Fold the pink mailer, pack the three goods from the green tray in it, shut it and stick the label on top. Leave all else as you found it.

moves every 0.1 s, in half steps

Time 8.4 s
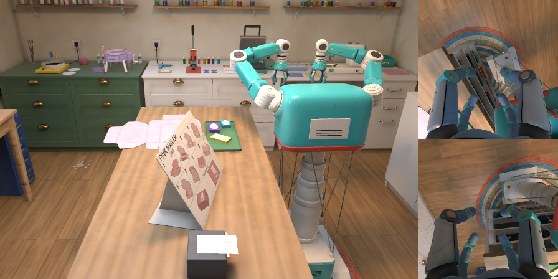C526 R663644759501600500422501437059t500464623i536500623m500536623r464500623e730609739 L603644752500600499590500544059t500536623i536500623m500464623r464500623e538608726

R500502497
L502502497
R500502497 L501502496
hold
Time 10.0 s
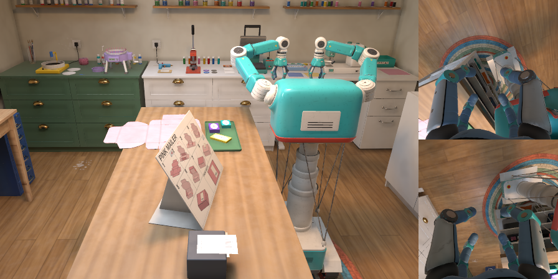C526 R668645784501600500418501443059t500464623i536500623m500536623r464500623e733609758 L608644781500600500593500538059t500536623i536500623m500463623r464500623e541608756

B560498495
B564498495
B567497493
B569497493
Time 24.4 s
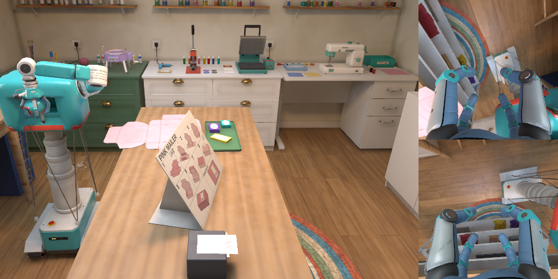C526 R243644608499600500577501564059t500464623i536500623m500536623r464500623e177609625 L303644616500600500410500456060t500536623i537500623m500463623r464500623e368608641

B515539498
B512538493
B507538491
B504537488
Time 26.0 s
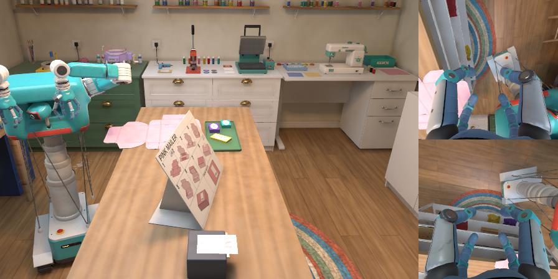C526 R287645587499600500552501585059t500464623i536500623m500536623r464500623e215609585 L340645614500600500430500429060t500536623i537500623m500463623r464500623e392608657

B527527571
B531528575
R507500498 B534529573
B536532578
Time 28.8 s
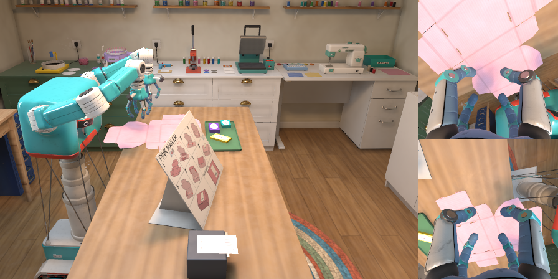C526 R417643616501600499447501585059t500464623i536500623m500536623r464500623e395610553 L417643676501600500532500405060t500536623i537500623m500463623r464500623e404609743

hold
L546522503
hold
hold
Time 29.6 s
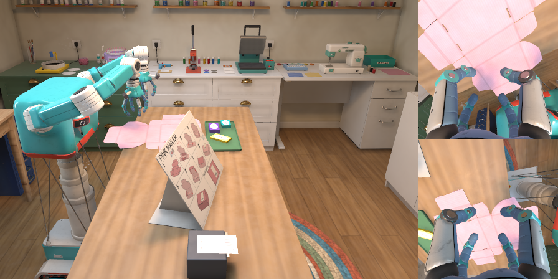C526 R416642618503600499446502584059t500464623i536500623m500536623r464500623e396610554 L416641678503600499533499406060t500536623i537500623m500463623r464500623e404609744

B505499533
B505500549
R481488505 B509502544
L463486499 B507505531
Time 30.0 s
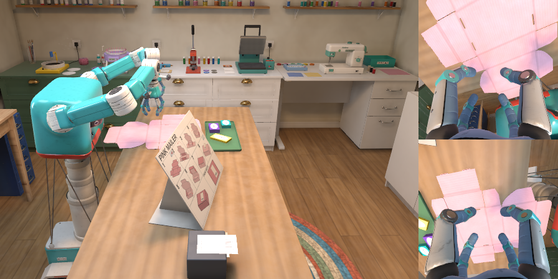C526 R432646632499600499434500575059t500464623i536500623m500536623r464500623e412610564 L423645692499600499547500412060t500536623i537500623m500463623r464500623e394609754

B503508512
R496502492 L497502495
hold
hold
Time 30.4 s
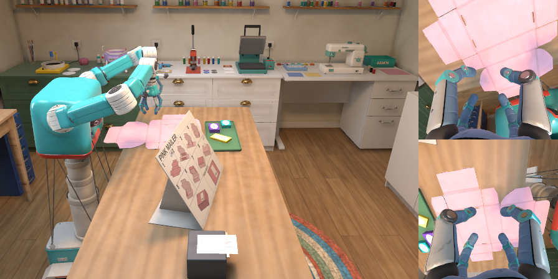C526 R431645632500600499434501575059t500464623i536500623m500536623r464500623e414609564 L421645691500600500547500412060t500536623i537500623m500463623r464500623e392608755

hold
R500502500
hold
hold
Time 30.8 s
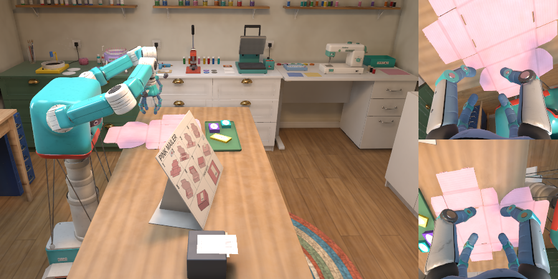C526 R430645632500600499434501575059t500464623i536500623m500536623r464500623e414609564 L421645691500600500547500412060t500536623i537500623m500463623r464500623e392608755

hold
hold
R518518509513476490500 L486518517483522489500 B500500500
R538534517527454478500 L473536535466546478500
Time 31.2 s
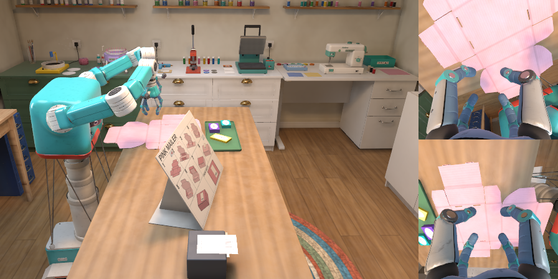C526 R433647633505600506425499566059t500464623i536500623m500536623r464500623e414610563 L419647694504599491537490408060t500536623i537500623m500463623r464500623e390610759

R543538523533446475500 L468546544461556475500
R544538522533446475500 L469550539461558475500
R546540519533444475500 L470552538462558477500
R547540522533444475500 L468552541462556477500
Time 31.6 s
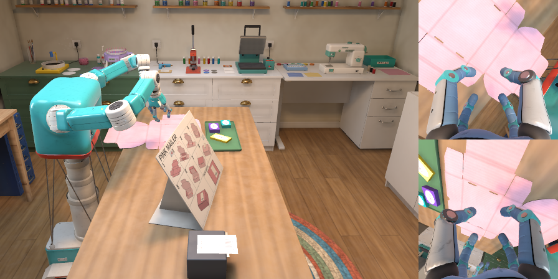C526 R443655639514593534405504530059t500464623i536500623m500536623r464500623e415622555 L412657702511590459492460409060t500536623i537500623m500463623r464500623e375625782

R547540522531446474500 L466552540460556476500
R545540520531446474500 L463552537460554473500
R546538519531446474500 L460552535460552471500e394530544
R546538519531448474500 L457550535462548467500
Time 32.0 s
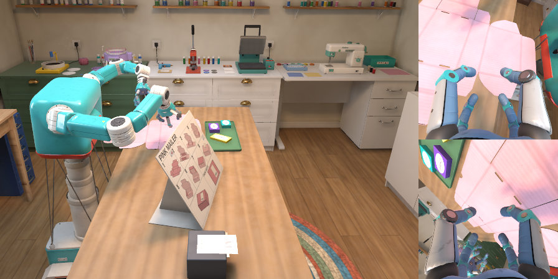C526 R452663645512579560402520493059t500464623i536500623m500536623r464500623e415637550 L403667709506571430450442436060t500536623i537500623m500463623r464500623e351635796

R545538518531450474500 L456550534463542463500
R545538518530450475500 L455552531463538460500
R545538518528450474500 L452554528466534456500
R546538519527452475500 L452554526469530452500
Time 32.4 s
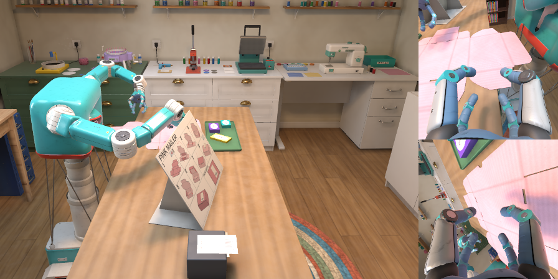C526 R461670649498563578416541465059t500464623i536500623m500536623r464500623e415652554 L392677715503548413419450469060t500536623i537500623m500463623r464500623e333638799

R545536518527454475500 L453554521473528453500
R544536519526454477500 L458556518478524454500e448558502
R539536518525458479500 L462552516482518458500e448580495
R524522511516474487500 L477532510489510476500
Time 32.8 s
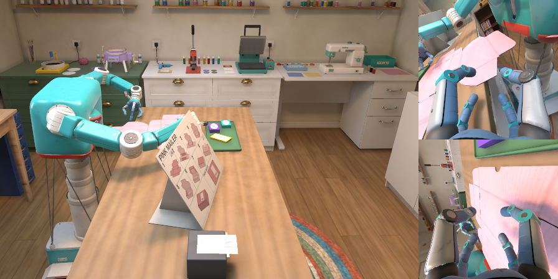C526 R469676653482550585436559451059t500464623i536500623m500536623r464500623e418660569 L384686718502533406405472488060t500536623i537500623m500463623r464500623e321650799

L493512502496504492500
hold
hold
R503504500500500500500
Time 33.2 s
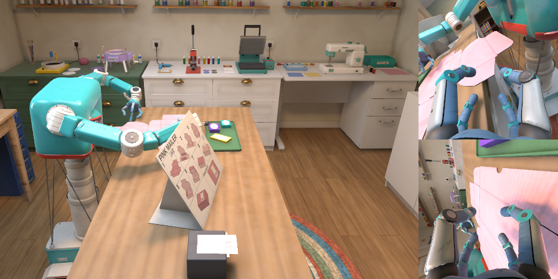C526 R469677653479549585439562450059t500464623i536500623m500536623r464500623e419660572 L383687719502531405403476490060t500536623i537500623m500463623r464500623e319653799

hold
L502504497
L505504497
hold
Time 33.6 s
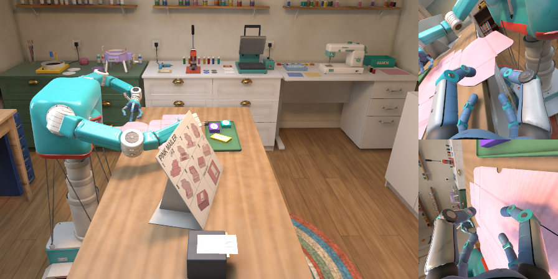C526 R469677653479548585439562450059t500464623i536500623m500536623r464500623e419660572 L383687719501532405403476490060t500536623i537500623m500463623r464500623e320653799

hold
hold
R501524498 L500506487e500516497
R503544500 L500510472e502536494
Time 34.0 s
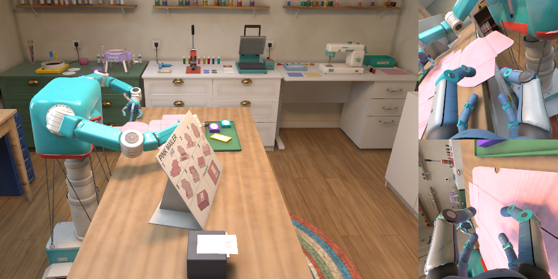C526 R469678653479548585439562450059t500464623i536500623m500536623r464500623e418661572 L383687718501532405403476490060t500536623i537500623m500463623r464500623e320655799

R503544500 L503508454e510552490
R501532498 L506504444e520548491
R501520498 L507502449e525528494
R503514500 L507502462500500500500
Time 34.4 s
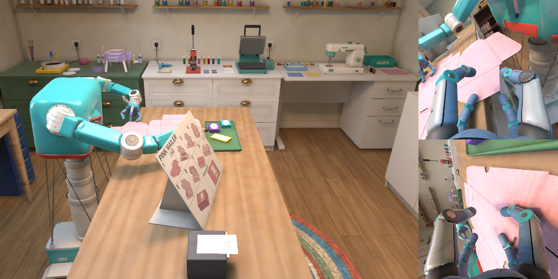C526 R469685653479548585439562450059t500464623i536500623m500536623r464500623e418664573 L384688707501532405403476490060t500536623i537500623m500463623r464500623e323664797

R503512500 L505500468
R503516500 L505500468
R503518500 L505502468
R503520500 L507502472
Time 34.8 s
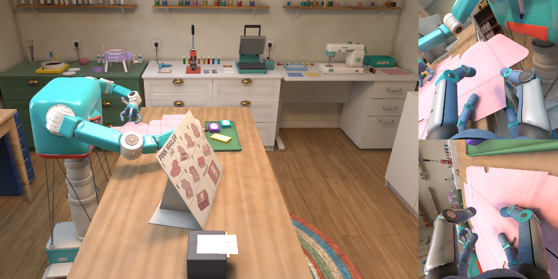C526 R469685653479548585439562450058t500464623i535500623m500535623r464500623e418664573 L384688700502532405403476490060t500536623i537500623m500463623r464500623e328667796

R503522500 L506502482
Ri502500501m500502501
Rm500503501
Ri503500501m500504501
hold
Ri504500501m500504501
Rm500505501
L506504499
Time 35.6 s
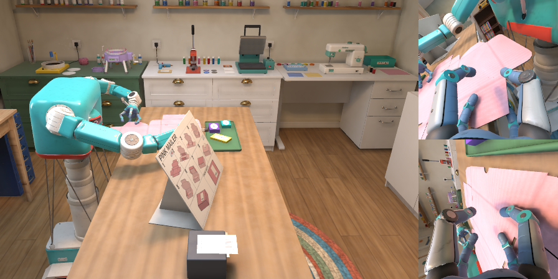C526 R469685653480549585440562450057t500464623i535500623m500535623r464500623e418664573 L384688698502532405403476490060t500536623i537500623m500463623r464500623e330668796

Ri504500500
Ri505500500m500506500
hold
hold
R501522498 L507488501498500506500
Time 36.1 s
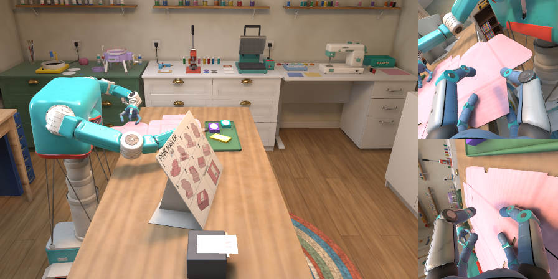C526 R469685653480549585440562450057t500464623i535500623m500535623r464500623e418664573 L385688698501531405404476490060t500536623i537500623m500463623r464500623e330668796

R501526498i506500501m500507501 L512476501495500509500
L514472501496500512500
Rm500508501 L517472501493498515500
L519474502493498515500
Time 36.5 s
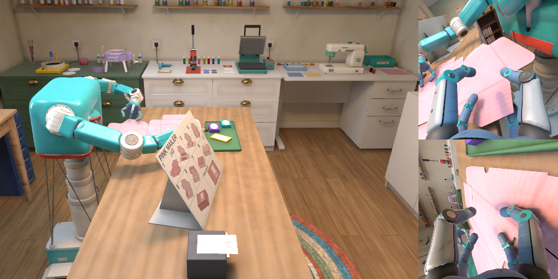C526 R469685653480549585440562450057t500464623i535500623m500535623r464500623e418664573 L387681699499527404406466491060t500536623i537500623m500463623r462500623e332667796

Ri506500500 L522470502494498518500
Ri507500500m500509501 L537452501489496530500r502500500e534486499
L557436499485494542500e551486497
L573436494483492548500r504500500e560494491
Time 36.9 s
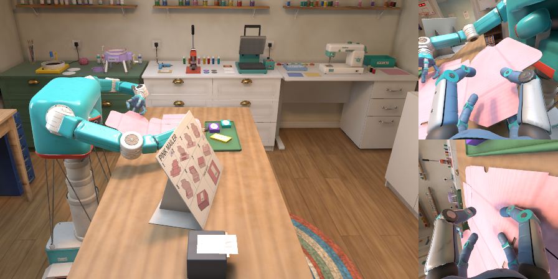C526 R469685653480549585440562450057t500464623i535500623m500534623r464500623e418664573 L395669699497519402418443492060t500536623i537500623m500463623r460500623e339665796

Rm500510501 L581444490482490549500e565498485
L589454491483488550500r506500500
Ri508500501m500511501 L593464492485488554500
L597476493484486559500r507500499
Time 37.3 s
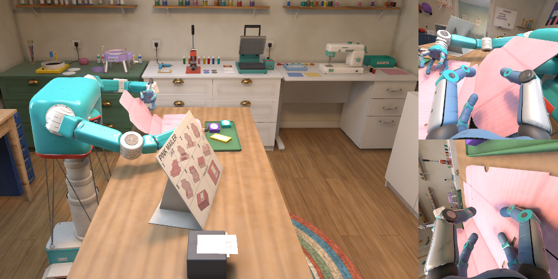C526 R469685653480549585440562450057t500464623i535500623m500534623r464500623e418664573 L411660698500508400443418494060t500536623i537500623m500463623r460500624e354664792

Rm500512500 L598488496484484562500r508500499
L594502500486480563500
L589514504488476564500r507500499
Rm500513500 L583526504486474566500r507500499
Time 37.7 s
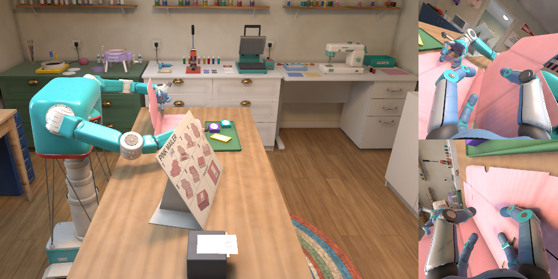C526 R469685653480549585440562450057t500464623i536500623m500534623r464500623e418664573 L431658698512500401487401499060t500536623i537500623m500463623r463500623e364664787

L579534506486472566500e521486493
L572544509489472565500
R501526498i509500502m500514501 L565550511494472566500
L555556508496474566500r504500499
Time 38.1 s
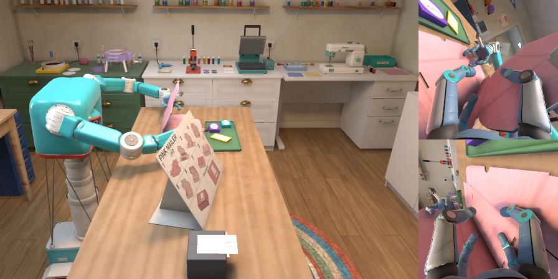C526 R469685653480549585440562450057t500464623i536500623m500535623r464500623e418664573 L448668700534505406541409510060t500536623i537500623m500463623r465500623e368661786

L547558509500474564500
Rm500514500 L533548506502480550500r503500499
Rm500515500 L522534505503488535500
L516528502503492528500
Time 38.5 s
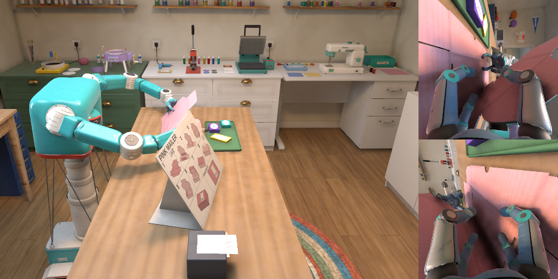C526 R470685653480549585439562450058t500464623i536500623m500535623r464500623e418664573 L454676702541518411568428517060t500536623i537500623m500463623r463500623e371655785

R501526498 L516524502504492524500m500500501
Ri510500501 L512518501503494515500
hold
Rm500516500 Lt500500499r507500499
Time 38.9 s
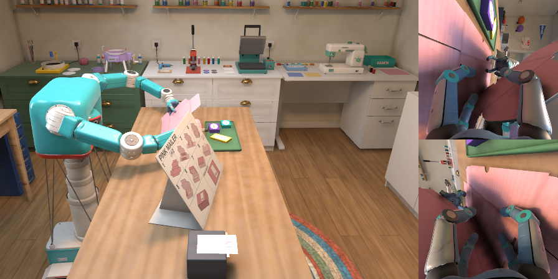C526 R470685653480548585439562450058t500464623i535500624m500535623r464500623e418664573 L455678702542523412574435518060t500536623i537500623m500463624r461500623e373651784

hold
Lm500501500r508500499
L507510498502500504500r509500499
Ri511500500 L507512498501498508500t500501500
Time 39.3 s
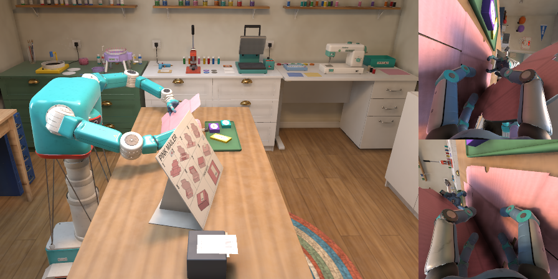C526 R470685653480548585439562451058t500464623i535500624m500535623r465500623e418664573 L455679702542524412575436518059t500536622i537500623m500464624r461500623e374651784

Rm500517500r498500500 L507512498m500500499
Lr511500498
Rr496500500 Li499500500m500503499r507500499
Lt500495500i493500499m500509499r510500499
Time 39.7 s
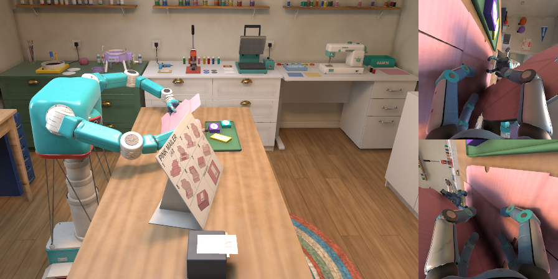C526 R470685653480548585439562450058t500464623i536500623m500535623r466500623e418664573 L455679702542525413576438519058t500537622i536500623m500465623r459500623e374650784

Rm500518500r495500501 Lt500490498i486500497m500515496r516500497
Ri512500501 Lt500487497i481500495m500519494r522500495
Lt500495499i492500498m500507498r515500497
Rr496500500 Lt500502501i502500501m500498501r511500499
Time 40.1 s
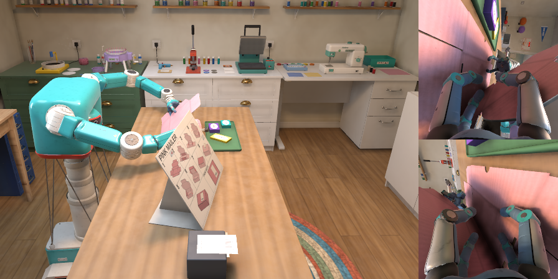C526 R470685653480548585439562450058t500464623i536500623m500535623r464500624e418664573 L455679702542525413576437519032t500526620i521500619m500481619r461500623e374650784

Lt500507502i509500503m500491503r508500499
Rm500519500r496500499 Lt500506502i509500503m500491503r506500500
Lt500505501i507500502m500493502r505500500
Li505500501m500495502r505500500
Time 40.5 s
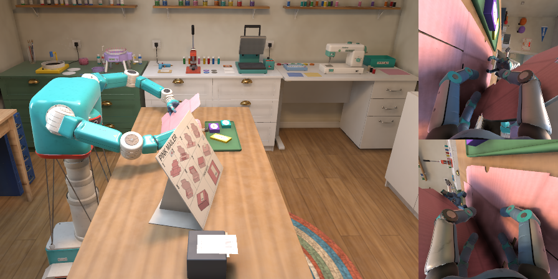C526 R470685653480548585439562450058t500464623i536500623m500535623r464500623e418664573 L456679702542525413576438519049t500533623i531500623m500471622r459500623e374650784

Ri513500501 Lt500503500i504500500m500496501r505500500
Li505500500m500492501r506500500
Rm500520500 Lt500502500m500491500r508500500
Lm500492500r509500500
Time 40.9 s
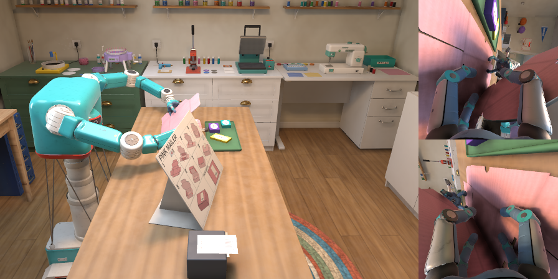C526 R470685653480548585439562450058t500464623i536500623m500535623r463500623e418664573 L456679702542525413576438519057t500536623i535500623m500465623r458500623e374650784

Lm500494500r510500500
Lr511500499
Lr512500499
Rm500521500 Lm500499500r513500499
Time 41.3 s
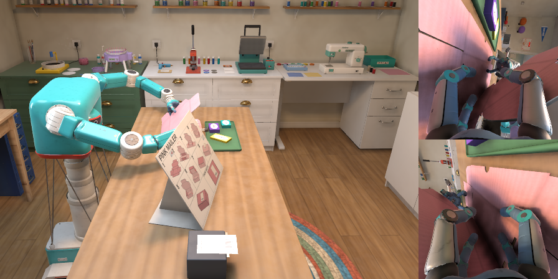C526 R470685653480548585439562450058t500464623i536500623m500535623r463500623e418664573 L455679702542525413576437519063t500536623i536500623m500460623r458500623e374650784

Lm500501500r514500499
Ri514500501 Lr515500499
Lm500502500r516500498
Lm500503500r516500498
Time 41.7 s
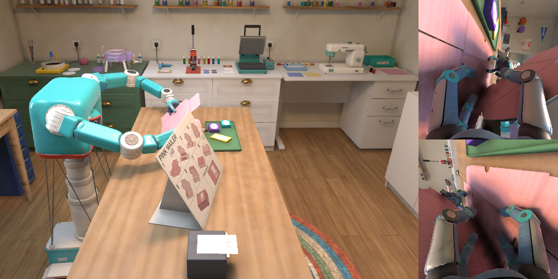C526 R470685653480548585439562450058t500464623i536500623m500535623r464500623e418664573 L455679702542524413576437519062t500536623i536500623m500461623r460500623e374650784

Lr517500498
Rm500522500 Lm500503500
Lr518500497
hold
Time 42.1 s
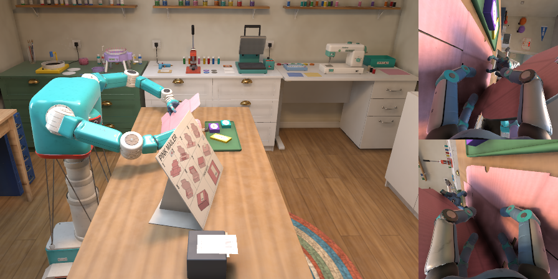C526 R470685653480548585439562450058t500464623i536500623m500535623r464500623e418664573 L455679702542524412576437519059t500536623i536500623m500464623r460500624e374650784

Lr518500497
Ri515500501 Lt500500501m500501500r519500497
Rm500523500
Lr520500496
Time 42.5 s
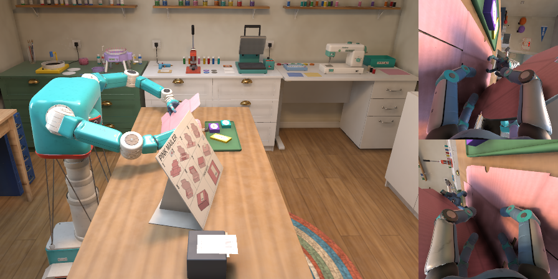C526 R470685653480548585439562450058t500464623i536500623m500535623r464500623e418664573 L455679702542524412576437519059t500537624i536500623m500464623r461500624e374650784

hold
Rr495500500
Rm500523499 Lr520500496
Lm500499500r521500495
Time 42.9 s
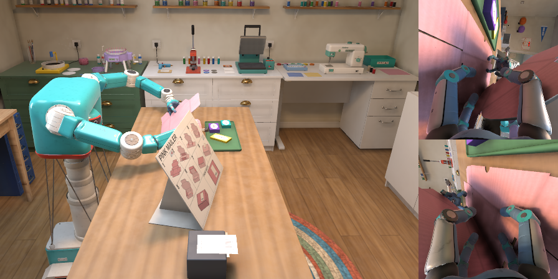C526 R470685653480548585439562450058t500464623i536500623m500535623r464500623e418664573 L455679702542524412576437519059t500536624i536500623m500464623r461500624e374650784

hold
Rm500524499 Lt500500499
Rr494500500 Lr521500495
Lr521500494
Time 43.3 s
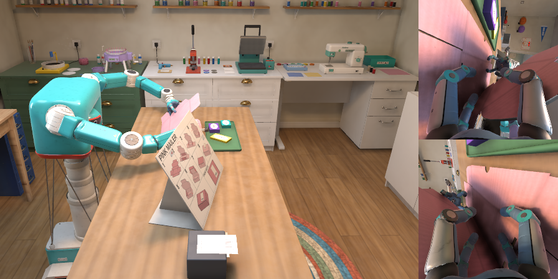C526 R470685653480548585439562450058t500464623i536500623m500535623r464500623e418664573 L455679702542524412576437519059t500536623i536500623m500464623r462500623e374650784

Ri515500500
Lr522500494
hold
Ri516500500r494500499
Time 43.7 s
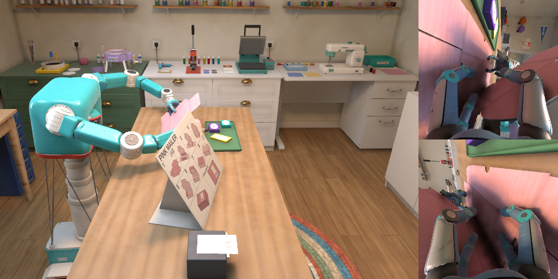C526 R470685653480548585439562450058t500464623i536500623m500535623r464500623e418664573 L455679702541524412576437519060t500536623i536500623m500464623r463500623e374650784

Rm500525499
Lr522500494
hold
hold
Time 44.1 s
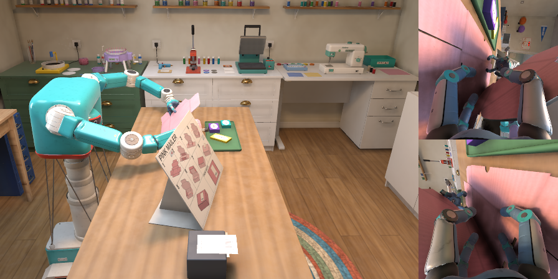C526 R470685654480548585440562450058t500464623i536500623m500536623r465500623e418664573 L455679702541524412576437519060t500536623i536500623m500464623r463500623e374650784

Ri516500501r493500500 Lt500500501
Lr523500494
Rr492500500
hold
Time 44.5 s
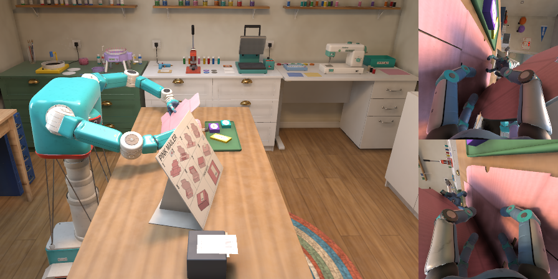C526 R470685654480548585440562450058t500464623i536500623m500536623r464500623e418664573 L455679702541524412576437519060t500537624i536500623m500464623r463500623e374650784

Rm500526499
hold
hold
hold
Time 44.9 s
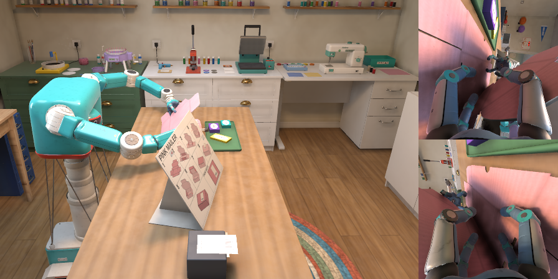C526 R470685654480548585440562450058t500464623i536500623m500536623r464500623e418664573 L455679702541524412576437519060t500537624i536500623m500464623r463500623e374650784

Lt500499499
hold
Lr524500493
hold
